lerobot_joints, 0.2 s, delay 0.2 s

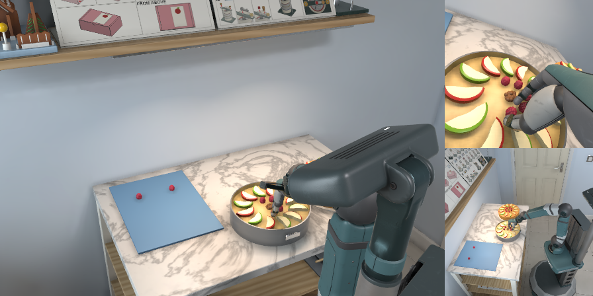R joints 39 -6 130 16 21, 421 -263 70, 20 11 -97, 56 -83 2, 12, tips 15 28 125, 15 66 126, 6 44 74. Torso joints 470. Base. Camera -200 635 894, 59 -63 -50, -72 -69 1
{"j1.pos": 39.4, "j2.pos": -6.2, "j3.pos": 130.4, "j4.pos": 15.6, "j5.pos": 21.0, "grip.pos": 12, "thumb_x.pos": 15.3, "thumb_y.pos": 28.1, "thumb_z.pos": 124.7, "index_x.pos": 15.3, "index_y.pos": 66.2, "index_z.pos": 125.7, "middle_x.pos": 6.5, "middle_y.pos": 43.6, "middle_z.pos": 73.6, "t1.pos": 470.4, "forward.pos": 0.0, "left.pos": 0.0, "turn_left.pos": 0.0}

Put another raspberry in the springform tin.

{"j1.pos": 32.2, "j2.pos": 0.0, "j3.pos": 117.8, "j4.pos": 22.6, "j5.pos": 17.0, "grip.pos": 17, "thumb_x.pos": 15.4, "thumb_y.pos": 25.2, "thumb_z.pos": 124.7, "index_x.pos": 15.3, "index_y.pos": 69.1, "index_z.pos": 125.7, "middle_x.pos": 6.4, "middle_y.pos": 43.7, "middle_z.pos": 73.4, "t1.pos": 470.3, "forward.pos": 0.2, "left.pos": 0.0, "turn_left.pos": 0.0}
